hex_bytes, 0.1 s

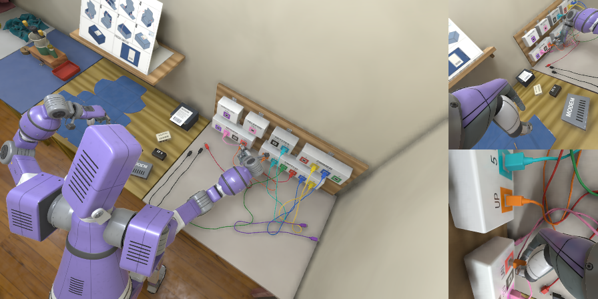R 208 1164 701, -36 14 92, 21 98 -7, 1, tips 17 35 124, 17 58 126, 7 45 62, -10 43 56. L -439 987 665, 1 100 0, -77 1 -63, 15, tips 15 -25 124, 15 -68 125, 6 -43 75, -10 -40 67. Base. Camera 1251, 9 86 50, 99 -10 0

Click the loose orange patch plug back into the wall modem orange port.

8187F3802800800800FFF8038367D88117CA7D8800800800800800800800800800800800800D5F800800800800800800800800800800800800800800800
